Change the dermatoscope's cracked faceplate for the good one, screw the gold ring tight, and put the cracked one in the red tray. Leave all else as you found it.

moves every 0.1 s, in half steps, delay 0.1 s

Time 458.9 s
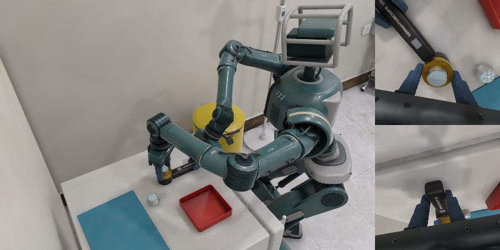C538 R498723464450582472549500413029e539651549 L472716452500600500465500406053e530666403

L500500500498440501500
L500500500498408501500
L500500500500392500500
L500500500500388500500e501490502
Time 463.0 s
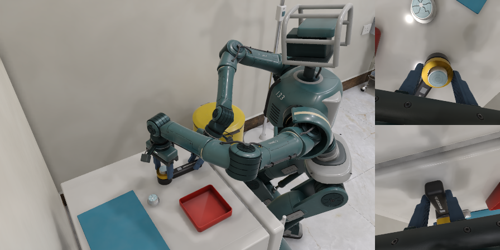C538 R498723464450582472548500412029e539651549 L472716451500600500435500576052e531658404

L499500498500592500500e498502501
L499500498500594500500
L500500500498594501500
L500500500498592501500
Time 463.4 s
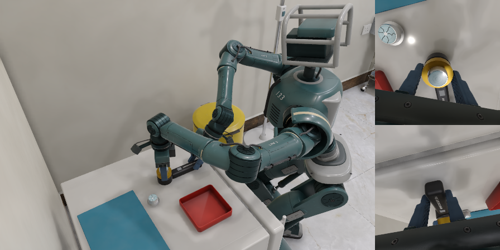C538 R498723464450582472549500413029e539651549 L472716451500600501499499600052e531660404

L500500500499592498500
L497500499497592499500e497504502
L497500499498594501500
L500500500498592501500
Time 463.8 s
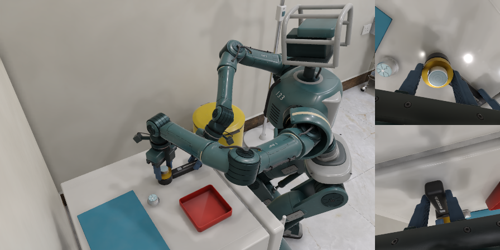C538 R498723464450582472548499412029e539651549 L472716451500600500562500578052e531661404

L500500500498592501500e500500500
L499500498498594501500
L499500498498594501500
L499500498498592501500
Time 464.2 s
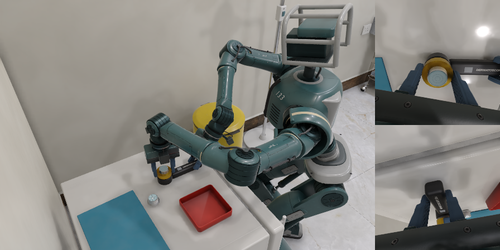C538 R498723464450582472548500413029e539651549 L472716452500600500598500520052e531662404

L499500498498592501500
L500500500500590500500
R500500500500500500500 L500500500500492500500
hold
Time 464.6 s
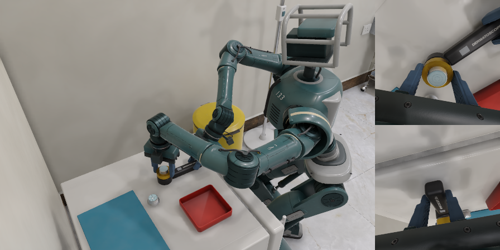C538 R498723464450582472548500412029e539651548 L472716451500600500589500455053e530664403

hold
hold
hold
L500500500500512500500
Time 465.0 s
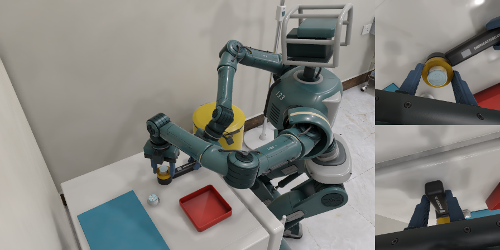C538 R498723464450582472549500413029e539651549 L472716451500600500596500473052e530664403

L500500500500526500500
L500500500500534500500
L500500500500534500500
L500500500500534500500
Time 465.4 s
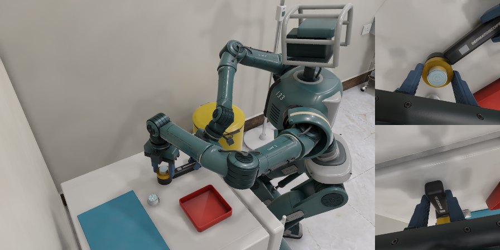C538 R498723464450582472548500412029e539651548 L472716451500600500590500456052e530665403

L500500500500534500500e499492503
L503500501500524500500
hold
hold
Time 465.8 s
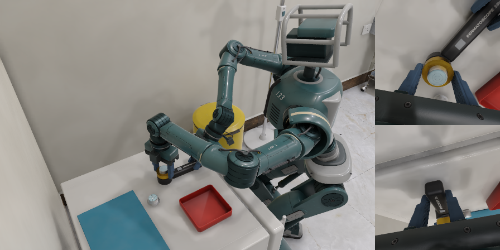C538 R498723464450582473548500412029e539651548 L472716451500600500581500442054e530664403

hold
R498500501500498500526 L501500502499502498510
L501500502499502498509
R500500500
hold
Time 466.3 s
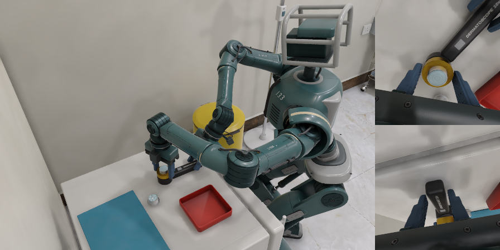C538 R498723464450582472548500412042e539651549 L472716452500600499581499441062e530664404

hold
hold
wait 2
R504492502
R512476507
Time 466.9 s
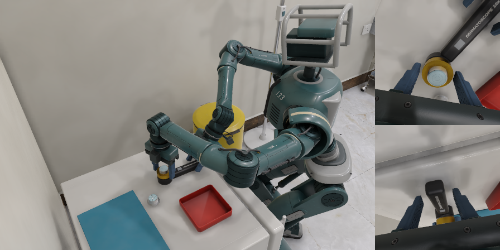C538 R498723464450582472548500413055e539651549 L472716452500600499581499441062e530664404

R522458512500500500524 L500498500500498500504
R529446514 L500500500500492500500
R530440516 L500500500493476504500
R530438516 L499500498479454512500
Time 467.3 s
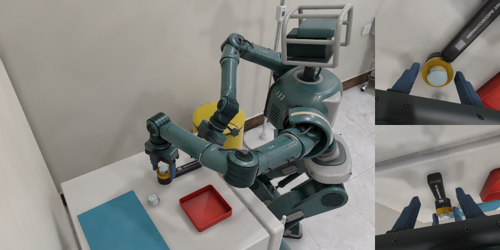C538 R503713467450582472548500413071e541646552 L472716452500600499583499445066e530664404

R530436516 L499498498467440515500
R530434516 L500498500460436512500
R531436518 L500498500460436508500
R531432518 L502498499459434504500
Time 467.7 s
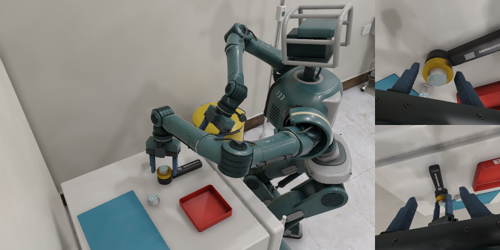C538 R509699470450582472548500413079e544638558 L472716451497596473599499485066e527660410

R527438515 L503498498460434498500
R519454511 L502498499461436492500e464488589
R512472507 L500498500468450492476
L501496502483476497500
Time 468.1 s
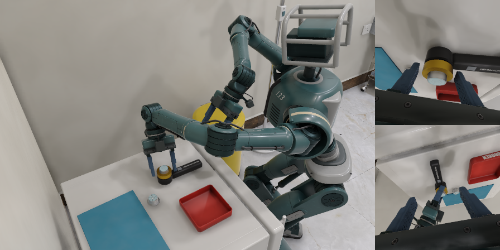C538 R514687473450582472548500413079e548632563 L472716451518584449594500533066e518658427

hold
hold
R500500500
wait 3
L499482498
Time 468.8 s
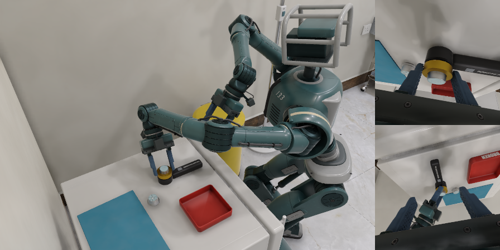C538 R515686474450582472548500412079e549631563 L472716451522582447592500539053e516658432

L499464498500502500500
L499448498502510499500e512470499
L494442494502520499500
L482450481500528500500
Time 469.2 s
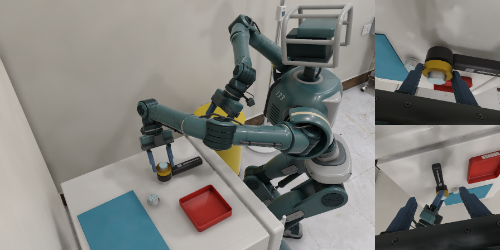C538 R515686473450582472548500412079e549632563 L472709451520582446593500536053e518655431

L471468464499532498500
L466482453499534498500
L463490448500536500500
L456494443500540500500
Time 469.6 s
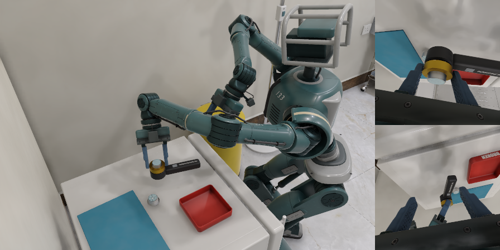C538 R515686474450582472548500412079e549632563 L466702444508582443599500513053e521651428

L450498437500546500500
L446498430500550500500
L444498427499552498500
L442498425499554498500
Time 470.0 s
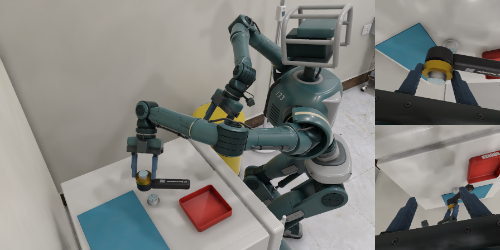C538 R515686474450582472548500412079e549632563 L455701430488582444598500479053e525651418

L442498425500556500500
L442498425500554500500
L442498428500554500500
L444504431499552498500
